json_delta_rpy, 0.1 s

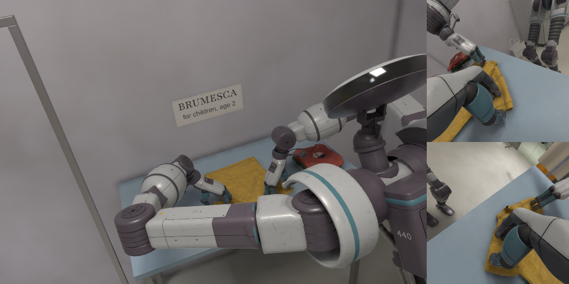R 577 -28 32, 5 -34 -94, -12 93 -34, 45, tips 21 25 153, 30 90 155, 6 91 154. L 649 256 21, -2 -1 -100, 38 93 -1, 37, tips 22 -29 153, 30 -86 155, 6 -86 154. Base. Camera -385 609 1030, 80 -30 -53, -42 -90 -13

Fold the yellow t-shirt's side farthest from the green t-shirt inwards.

{"left": {"position": {"x": -0.5, "y": -0.7, "z": 0.0}, "grip": 0.24, "thumb": {"thumb_x": 0.0, "thumb_y": -1.0, "thumb_z": 0.0}, "index": {"index_x": 0.0, "index_y": 1.5, "index_z": 0.0}, "middle": {"middle_x": 0.0, "middle_y": 1.6, "middle_z": 0.0}}}
